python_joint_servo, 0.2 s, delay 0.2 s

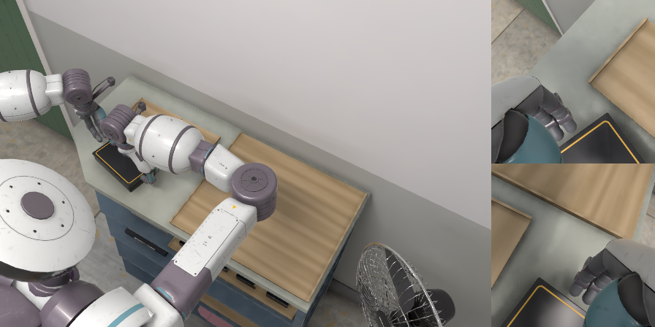R joints 118 2 -94 102 -92 91 10, 552 264 954, 5 53 -84, 1 -85 -53, 75, tips 21 10 153, 30 105 155, 6 106 155. L joints 104 83 -79 120 82 -89 117, 567 419 954, -6 -53 -85, -17 -83 53, 76, tips 22 -10 153, 30 -106 154, 6 -106 154. Torso joints 430. Base. Camera 6 -549 2267, 47 33 -81, 61 -79 3
right.servo_j([2.066, 0.042, -1.640, 1.774, -1.609, 1.592, 0.177])
right.gripper.move(0.075)
right.move_thumb(0.021, 0.010, 0.153)
right.move_index(0.030, 0.105, 0.155)
right.move_middle(0.006, 0.106, 0.155)
left.servo_j([1.817, 1.448, -1.379, 2.103, 1.424, -1.548, 2.050])
left.gripper.move(0.076)
left.move_thumb(0.022, -0.010, 0.153)
left.move_index(0.030, -0.106, 0.154)
left.move_middle(0.006, -0.106, 0.154)
torso.move(0.430)
base.move(0.000, 0.000, 0.000)

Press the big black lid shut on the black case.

right.servo_j([2.065, 0.029, -1.639, 1.759, -1.608, 1.593, 0.175])
right.gripper.move(0.064)
right.move_thumb(0.021, 0.015, 0.153)
right.move_index(0.030, 0.100, 0.155)
right.move_middle(0.006, 0.101, 0.155)
left.servo_j([1.816, 1.441, -1.377, 2.109, 1.424, -1.553, 2.063])
left.gripper.move(0.060)
left.move_thumb(0.022, -0.020, 0.153)
left.move_index(0.030, -0.099, 0.154)
left.move_middle(0.006, -0.100, 0.154)
